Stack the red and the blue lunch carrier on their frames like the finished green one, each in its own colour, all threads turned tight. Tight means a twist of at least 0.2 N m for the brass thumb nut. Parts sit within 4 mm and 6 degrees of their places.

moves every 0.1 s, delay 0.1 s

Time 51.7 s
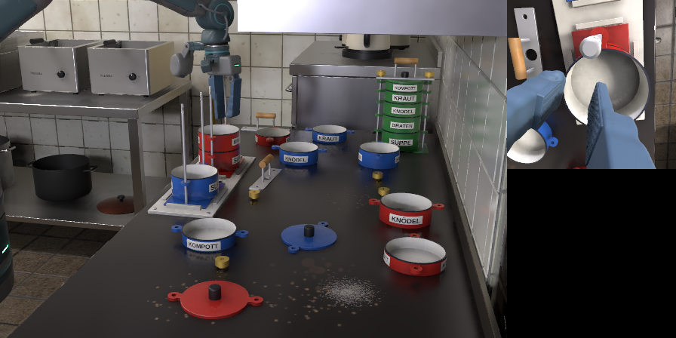C518 R480585623505600494421508561027e400492578

hold
B504499500
B517498500
R500499499 B533497500
B545495500
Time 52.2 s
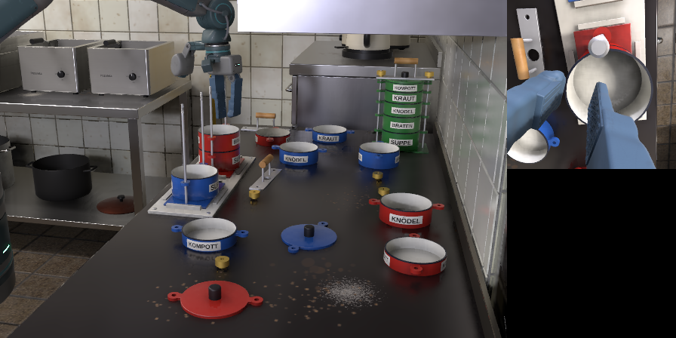C518 R481585623506600494421509561027e403492577

B547495500
B540496500
B524498500
hold
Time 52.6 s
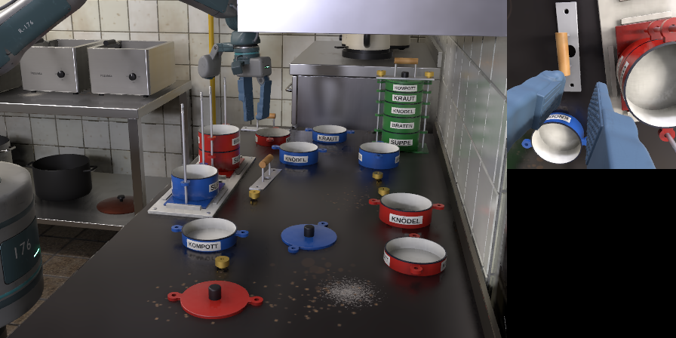C518 R500586618505600494421508561027e420492573

hold
hold
hold
hold
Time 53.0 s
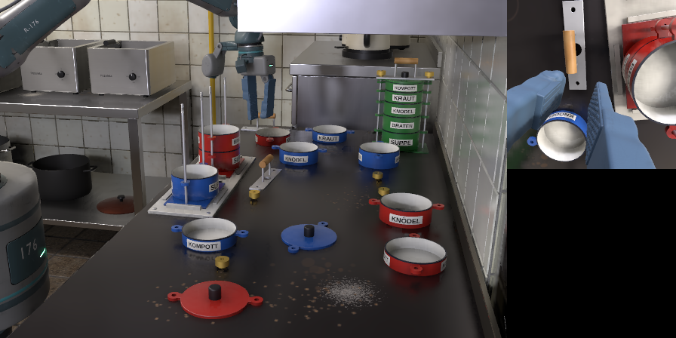C518 R501585618506600494421508561027e422492572

hold
hold
R505494498497496498500
R513488496494491496500
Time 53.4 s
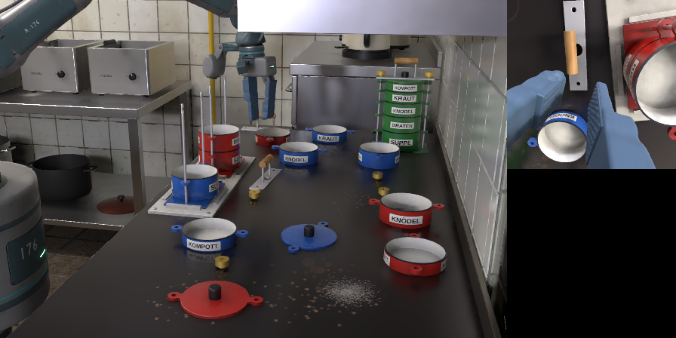C518 R502586618506600494421508561027e422492572

R523481495490486493500
R532476493488482491500
R538475491486478487500
R542476489486476485500
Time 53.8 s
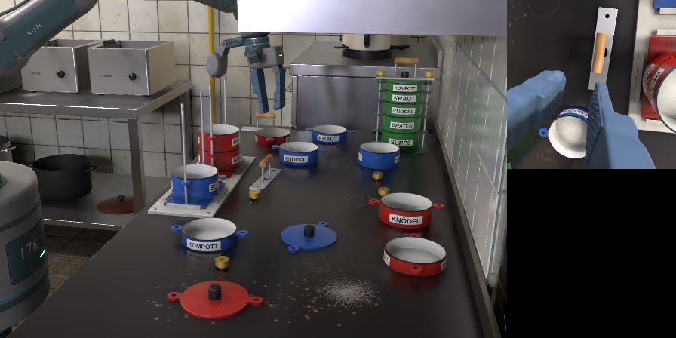C518 R511579616516597483413522544027e423496575

R543486487488476483500
R543499485491478483500
R540516481495480484500
R538527477498482486500
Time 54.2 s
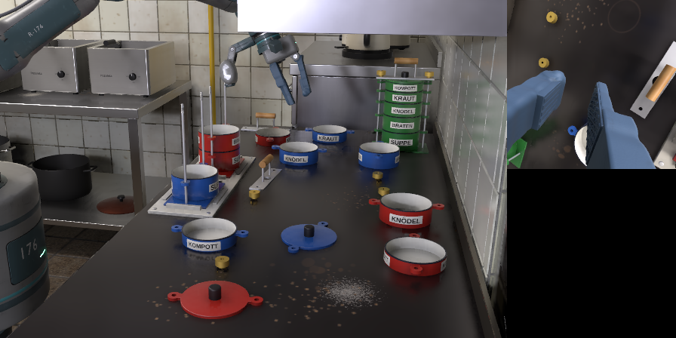C518 R528574611542588477411545508027e424496574

R536533474500485490500
R537533474502487493500
R538532473503488496500
R539531472503488497500
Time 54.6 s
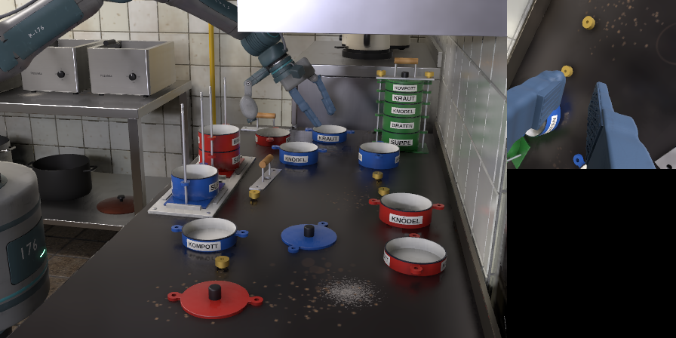C518 R544586602559580487419557488027e429497568

R539529471503488498500
R539528470503489499500
R538524470504489499500
R535520471504490500500
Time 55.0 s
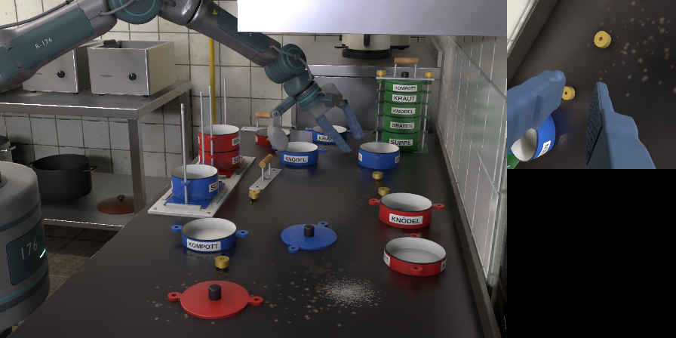C518 R560599591561579500423559477027e439508560

R531514470504490500500
R527510469503490501500
R525505463503489502500
R522500457504487503500
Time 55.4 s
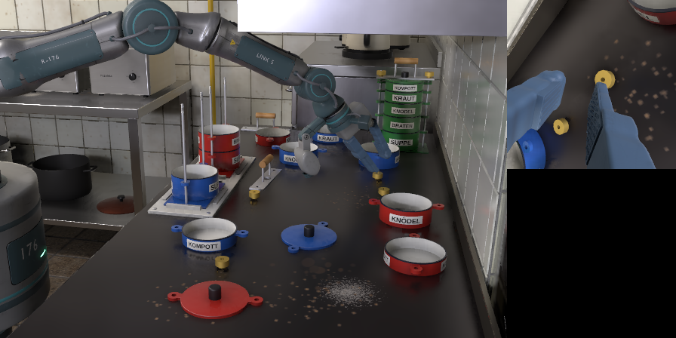C518 R573606578559580512426560469027e448521550

R514496449504486503500
R504494446503486503500
R493494445501487504500
R485497446500488506500
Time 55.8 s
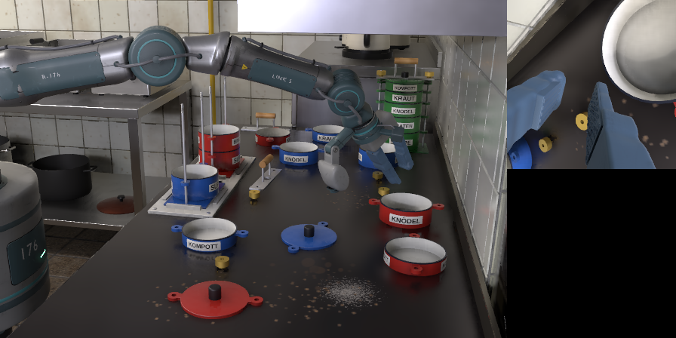C518 R580607562552582524429558460027e453533535

R479500451498490507500
R476504458496492507500
R478506471496494505500
R483505481496496503500
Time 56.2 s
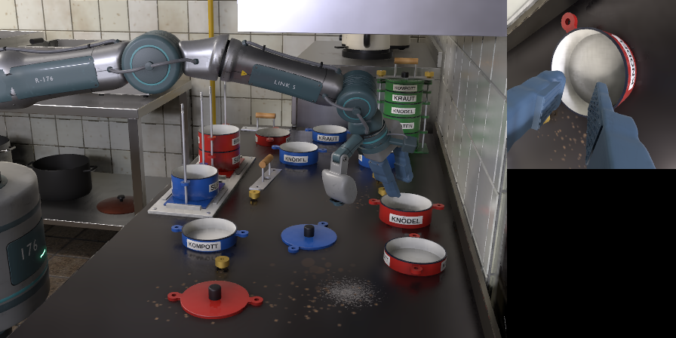C518 R573607539539587531432550447027e454533523

R490504491
R496500496499500501500
hold
hold
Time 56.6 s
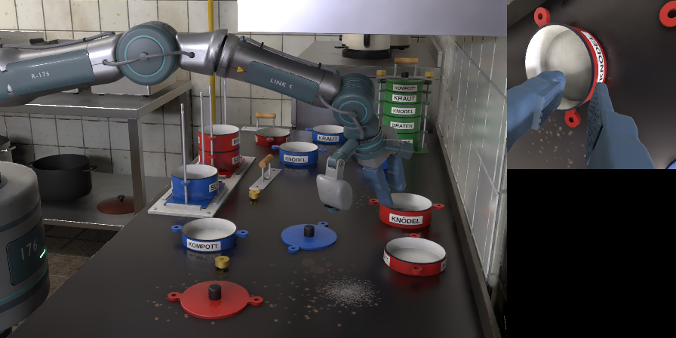C518 R569609534536589530432546443027e453529521

hold
hold
R498498501
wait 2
R498499500
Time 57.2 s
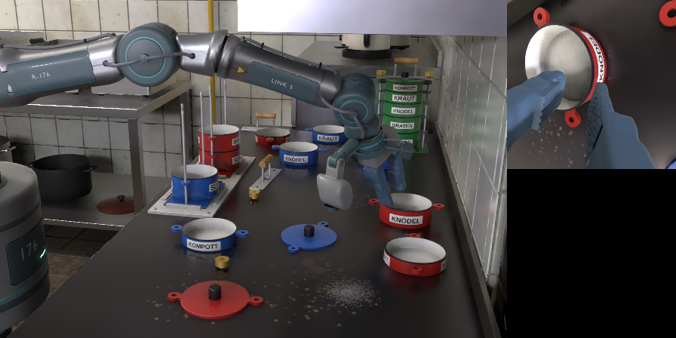C518 R569609534535589529432546443027e453530521

hold
hold
R498504500
R497510500500501500500
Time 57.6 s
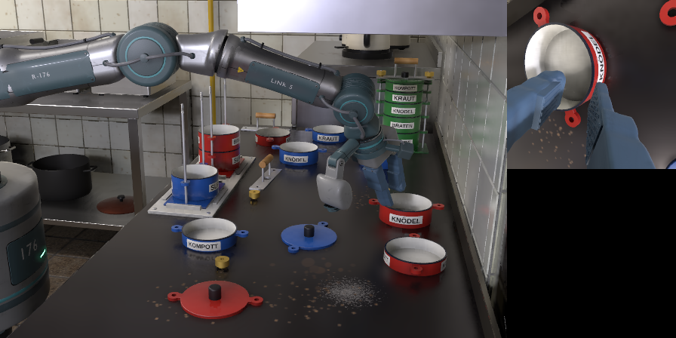C518 R569609534535589529432546443027e453530521

R497515500
R498514500
R499514501
R500513501
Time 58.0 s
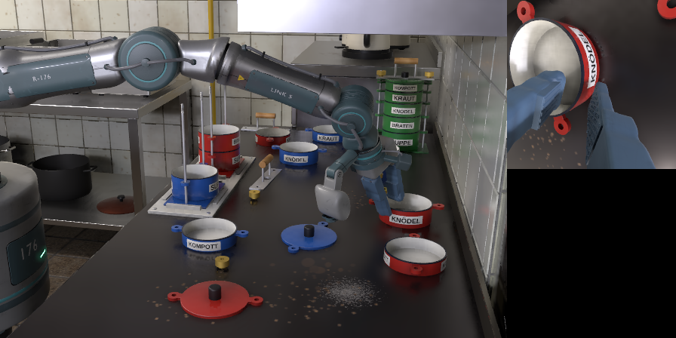C518 R568615534536589529431546444027e453532521

R501510502
R502508503
R501507503
R501505502
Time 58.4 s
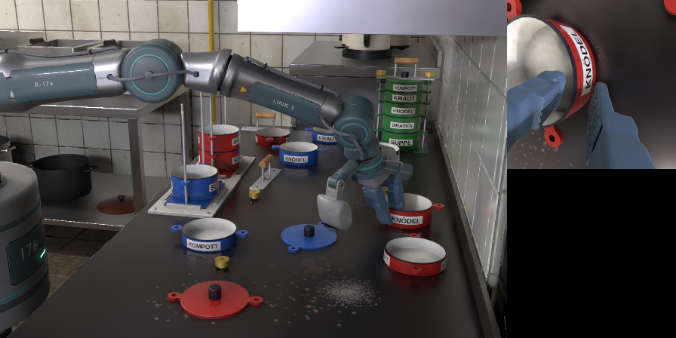C518 R569620535535589529431546444027e454537521

R500502501
hold
hold
R498498500500500499473
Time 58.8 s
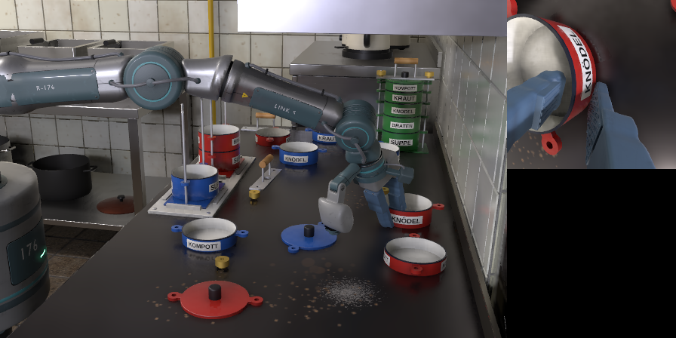C518 R570621535536589529431546444027e455540522

hold
R498498500500500500500
hold
hold
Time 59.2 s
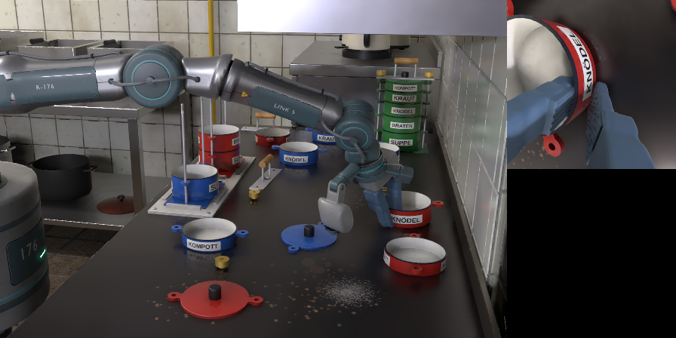C518 R570621535536589529431546444005e455540522

hold
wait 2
R498490500
R499482501
R502478506500503498500
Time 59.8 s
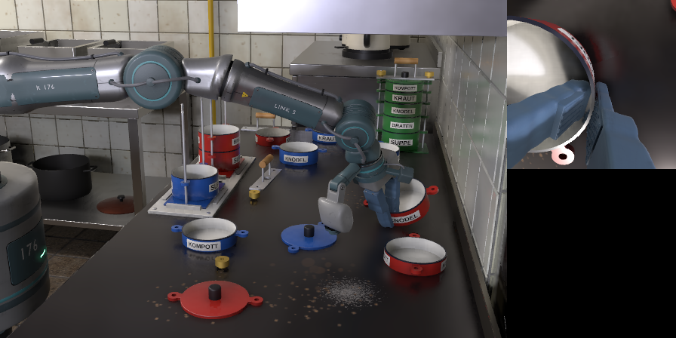C518 R570621535535589529431546444003e455540522

R506484512500507496500
R509492521500512493500
R510497527499516491500
R504500530498518490500
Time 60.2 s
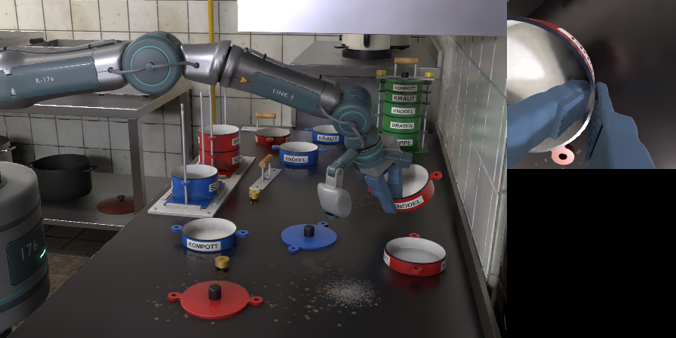C518 R573615540542587525429549450003e454533525

R496499528497519491500
R486497522497516492500
R480494517498513495500
R476492512499510497500
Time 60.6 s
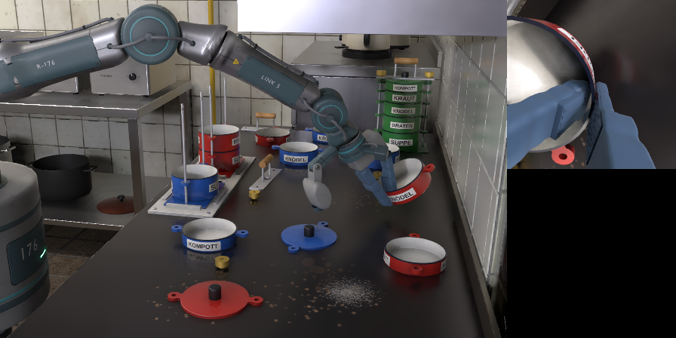C518 R573615551557581509425557467003e450520537

R475489510499509499500
R472486509499509500500
R468482510499509501500
R462476512500510501500
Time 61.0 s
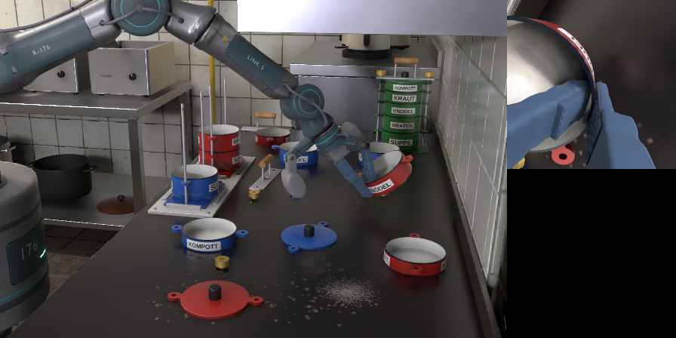C518 R563612556560580500423559476003e444508543

R456471513501511502500
R453467513501511503500
R453466512502510504500
R454465513502510504500
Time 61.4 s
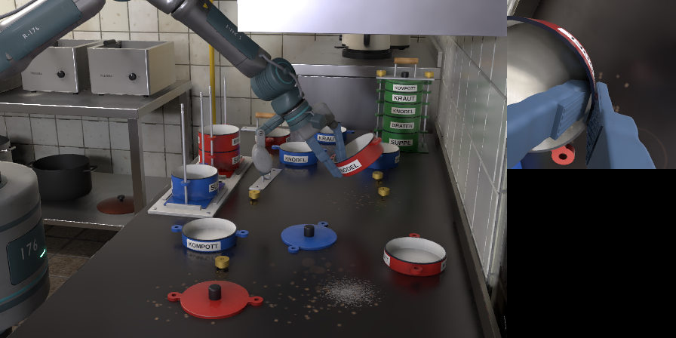C518 R546601562558581492419557488003e434493548

R455464513503510505500
R456462513503511506500
R458461513504512507500
R460460516504513509500
